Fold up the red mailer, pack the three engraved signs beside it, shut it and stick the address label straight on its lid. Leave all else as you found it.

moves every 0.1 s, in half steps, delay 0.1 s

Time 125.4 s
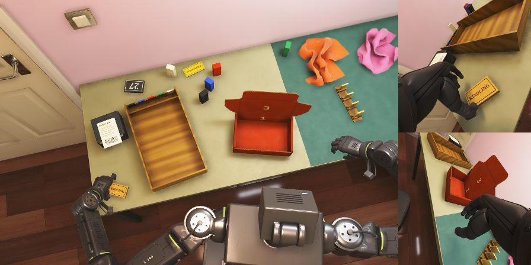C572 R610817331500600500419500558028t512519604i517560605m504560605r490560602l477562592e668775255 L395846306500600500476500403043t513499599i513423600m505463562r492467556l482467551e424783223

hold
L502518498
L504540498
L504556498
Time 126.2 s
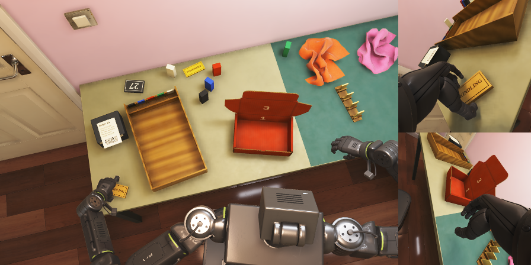C572 R610817331500600500419500558028t512519604i517560605m504560605r490560602l477562592e668775255 L396856306500600500476500403043t513499599i513423600m505463562r492467556l482467551e423787225

hold
hold
L500500498
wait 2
L500502500t500495495i500505494
L500506500t500495494
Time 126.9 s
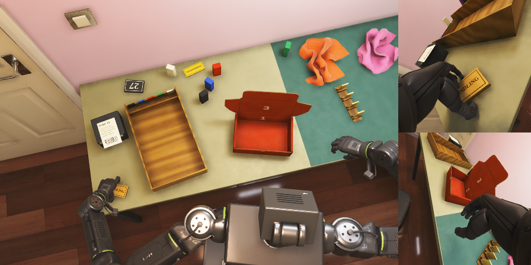C572 R610817331500600500419500558028t512519604i517560605m504560605r490560602l477562592e668775255 L396858306500600500476500403043t513499599i513423600m505463562r492467556l482467551e423788225

L500510500t500495494i500504494
L500510500t500496496i500504496
L502510500t500495497i500505497
L502510500t500495498i500504498
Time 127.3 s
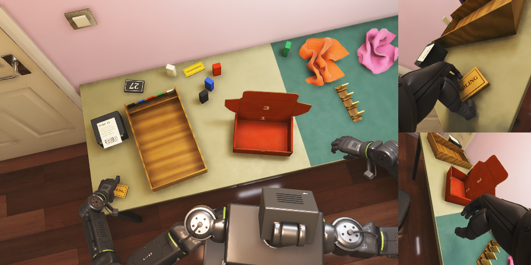C572 R610817331500600500419500558028t512519604i517560605m504560605r490560602l477562592e668775255 L396860306500600500476500403033t513492592i513430593m505463562r492467556l482467551e423788225

Li500501500
Li500502500r500500499l501500499
Lt500496500i501506499m500500498r500500498l501500498
Lt500494500i501509498m501500497r500500497
